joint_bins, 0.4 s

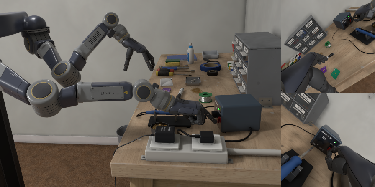R joints 7 73 -58 26 46 -29 10, 824 -123 20, 35 6 -93, 92 16 36, 0, tips 33 78 95, 28 105 125, 5 40 64, -10 37 59, -22 38 54. L joints -37 71 53 96 -45 -99 -35, 560 194 149, 0 0 -100, -100 0 0, 96, tips 15 12 123, 21 -106 124, 4 -106 125, -13 -107 122, -28 -104 102. Torso joints 539. Camera 820 -990 461, -20 92 -34, 98 19 -7

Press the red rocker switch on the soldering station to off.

121 131 131 113 134 133 121 0 128 128 128 128 127 127 128 128 128 128 128 128 128 128 128 128 128 128 127 128 129 129 255 128 128 128 128 128 128 128 128 128 128 128 128 128 128 128 128
